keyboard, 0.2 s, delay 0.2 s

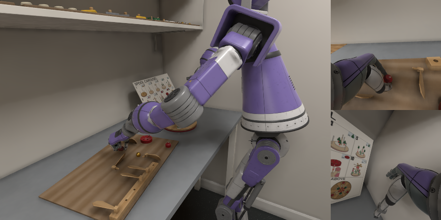R 184 329 1429, -5 91 42, -12 -42 90, 96, tips 15 -12 123, 21 106 124, 4 106 125, -13 107 122. L -234 467 807, -2 94 35, 100 1 5, 12, tips 16 -27 124, 15 -64 125, 7 -44 63, -10 -42 56. Base. Camera 501, -1 33 94, 100 4 0

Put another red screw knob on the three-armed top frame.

L> f2 s1 i7 x12
